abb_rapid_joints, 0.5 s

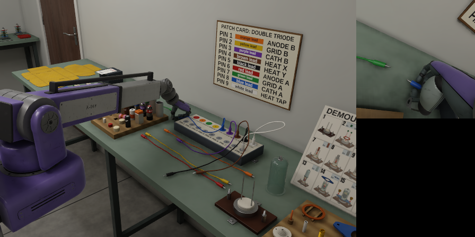R joints -13 78 278 -23 -50 55, 879 155 -3, 1 13 -99, 88 -48 -5, 7, tips 17 29 104, 18 66 105, 6 36 86, -9 31 78, -18 32 70. Torso joints 714. Base. Camera -275 -760 708, 70 57 -43, 63 -78 1
MoveAbsJ [-13.1,77.5,277.8,-23.3,-49.6,55.1], vmax, fine, tool0;
g_MoveTo 7.2;
Set_thumb [17.4,29.0,103.5];
Set_index [18.0,66.4,104.7];
Set_middle [6.4,36.1,86.2];
Set_ring [-8.8,31.5,78.3];
Set_little [-18.2,31.9,70.0];
Set_torso [714.2];
Set_base [0.0,0.0,0.0];

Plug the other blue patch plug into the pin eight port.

MoveAbsJ [-13.1,77.2,279.2,-23.3,-49.3,55.2], vmax, fine, tool0;
g_MoveTo 0.0;
Set_thumb [18.4,35.1,101.5];
Set_index [18.7,60.6,102.7];
Set_middle [6.4,34.0,82.1];
Set_ring [-8.8,30.5,74.8];
Set_little [-16.6,30.9,65.9];
Set_base [-0.1,-0.1,0.0];
